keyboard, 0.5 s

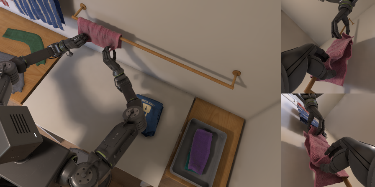R -92 936 697, 4 -27 96, -86 -51 -10, 24, tips 13 19 105, 18 57 105, 3 56 105, -11 57 102, -23 76 91. L -229 931 771, 73 -27 62, -44 50 74, 24, tips 13 -20 105, 17 -56 105, 4 -56 105, -11 -57 102, -23 -75 92. Base. Camera 1999, 7 90 43, 100 -8 0

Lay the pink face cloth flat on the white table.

R> d2 f3 s1 x17 thumb 0 7 0 index 0 -6 0 middle 0 -6 0 ring 0 -7 0 L> a3 f2 w2 x17 thumb 0 -7 0 index 0 6 0 middle 0 7 0 ring 0 7 0
